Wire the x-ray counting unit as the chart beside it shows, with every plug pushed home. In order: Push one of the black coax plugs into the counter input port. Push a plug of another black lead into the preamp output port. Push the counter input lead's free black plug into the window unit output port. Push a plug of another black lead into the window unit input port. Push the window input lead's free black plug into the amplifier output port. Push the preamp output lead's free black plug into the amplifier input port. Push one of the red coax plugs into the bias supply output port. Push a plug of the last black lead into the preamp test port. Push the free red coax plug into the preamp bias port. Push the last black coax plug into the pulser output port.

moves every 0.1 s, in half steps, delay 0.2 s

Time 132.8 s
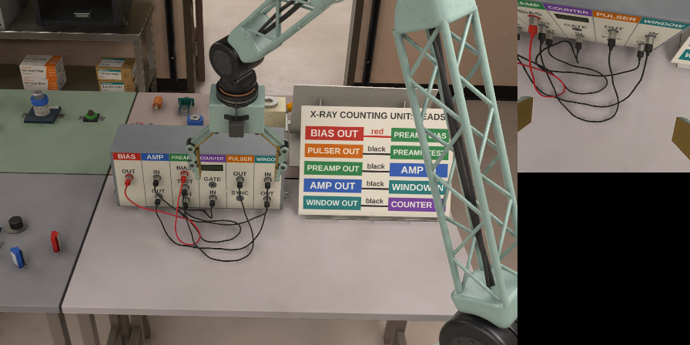C536 R492718544500599512600500499176e557561468

hold
hold
hold
hold
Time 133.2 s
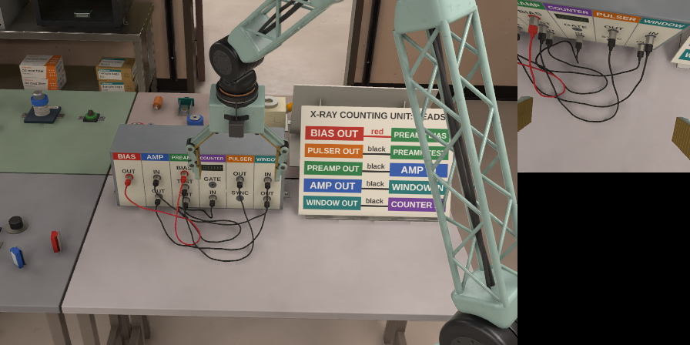C536 R492718544500599512600500499176e557561468

done
